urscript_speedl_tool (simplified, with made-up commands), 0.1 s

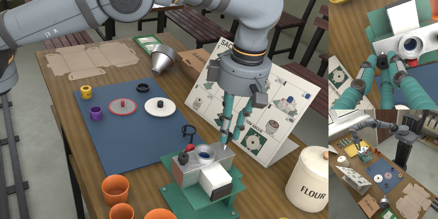R 183 467 536, 0 100 0, -61 0 -79, 23. Base. Camera 710, 4 60 80, 100 -7 0

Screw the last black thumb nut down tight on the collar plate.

speedl(in_tool([0.007, 0.006, 0.021, 0.00, 0.00, 0.00]), a=5)
rq_move(253)
set_base([0.000, 0.000, 0.00])
